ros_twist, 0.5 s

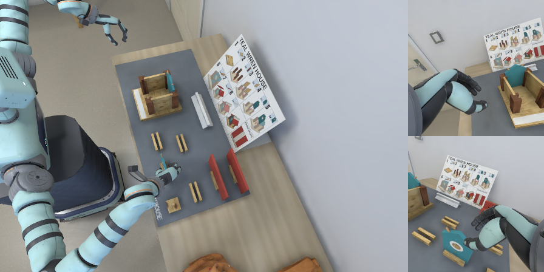R 532 -302 188, 0 50 -86, 100 1 0, 29, tips 12 18 105, 18 60 105, 3 60 105. L 498 228 263, 14 -43 -89, -95 -30 0, 23, tips 13 -21 104, 17 -57 106, 3 -57 105. Base. Camera 514 -531 1044, 20 33 -92, 94 -33 9

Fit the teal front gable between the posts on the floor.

right_twist: {linear: {x: -0.003, y: 0.021, z: -0.028}, angular: {x: -0.01, y: -0.01, z: 0.00}}
right_gripper: {position: 0.026}
right_thumb: {thumb_x: 0.000, thumb_y: 0.005, thumb_z: 0.000}
right_index: {index_x: 0.000, index_y: -0.003, index_z: 0.000}
right_middle: {middle_x: 0.000, middle_y: -0.004, middle_z: 0.000}
left_twist: {linear: {x: 0.000, y: 0.000, z: 0.000}, angular: {x: 0.00, y: 0.00, z: 0.00}}
left_gripper: {position: 0.022}
left_thumb: {thumb_x: 0.000, thumb_y: 0.000, thumb_z: 0.000}
left_index: {index_x: 0.000, index_y: 0.000, index_z: 0.000}
left_middle: {middle_x: 0.000, middle_y: 0.000, middle_z: 0.000}
cmd_vel: {linear: {x: 0.000, y: 0.000}, angular: {z: 0.000}}
